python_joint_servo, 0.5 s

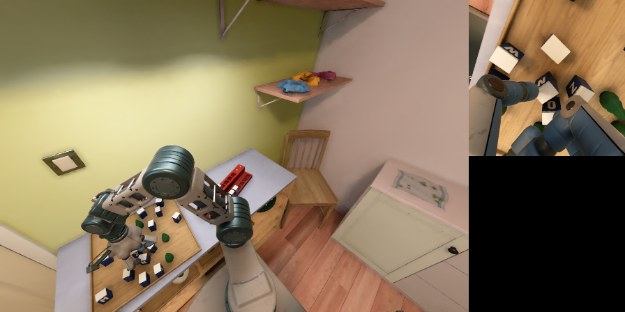R joints 22 -76 25 107 0 48 73, 436 245 896, 0 0 -100, 95 -32 0, 31, tips 0 -26 158, -23 0 98, 0 24 157, -21 0 125. Torso joints 591. Base. Camera 6 109 1576, 61 -50 -62, -64 -77 0
arm.servo_j([0.378, -1.323, 0.439, 1.876, 0.000, 0.831, 1.269])
arm.gripper.move(0.031)
arm.move_thumb(0.000, -0.026, 0.158)
arm.move_index(-0.023, 0.000, 0.098)
arm.move_middle(0.000, 0.024, 0.157)
arm.move_ring(-0.021, 0.000, 0.125)
torso.move(0.591)
base.move(0.000, 0.000, 0.000)

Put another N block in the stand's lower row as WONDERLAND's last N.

arm.servo_j([0.379, -1.322, 0.473, 1.886, -0.001, 0.786, 1.266])
arm.gripper.move(0.032)
arm.move_thumb(0.000, -0.026, 0.157)
arm.move_middle(0.000, 0.023, 0.158)
arm.move_ring(-0.021, 0.000, 0.124)
